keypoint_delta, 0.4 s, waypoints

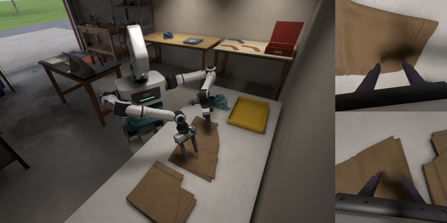R 103 808 623, 27 93 -24, -82 9 -57, 66. L 259 809 874, 22 97 -9, 19 5 98, 70. Base. Camera 872, -3 61 79, 100 5 0

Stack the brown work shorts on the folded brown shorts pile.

R500499548492502474465512543 L517499435439503522519507525 B500500500
